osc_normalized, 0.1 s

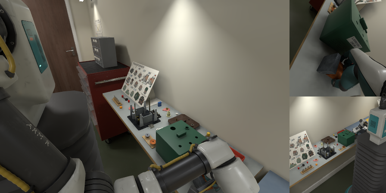R 497 -230 830, 32 -6 -95, 20 98 0, 28, tips 10 17 124, 17 76 125, 6 43 66, -9 40 60, -21 40 54. Base. Camera 168 -419 1333, 35 82 -44, 91 -41 -3

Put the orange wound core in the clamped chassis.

[0.006, 0.000, 0.038, 0.000, 0.000, 0.000, 0.71, 0.000, 0.000, 0.000, 0.000, 0.000, 0.000, 0.000, 0.000, 0.000, 0.000, 0.005, -0.011, 0.000, 0.000, 0.000, 0.000, 0.000, 0.000]
